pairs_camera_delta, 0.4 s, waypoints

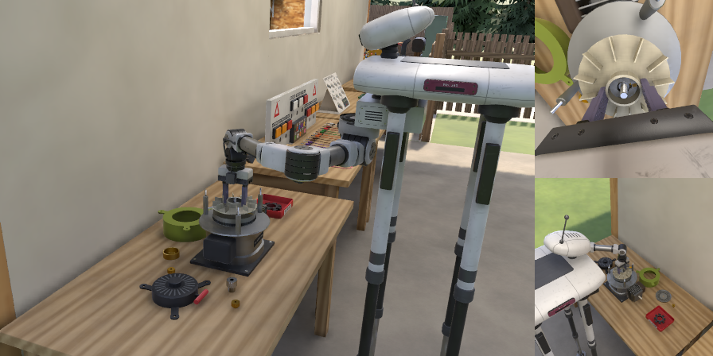R -113 80 1696, -4 94 33, 94 15 -31, 56. Base. Camera 850, 3 -94 -33

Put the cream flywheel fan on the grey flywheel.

position x=+0 y=+6 z=+2 grip=-11
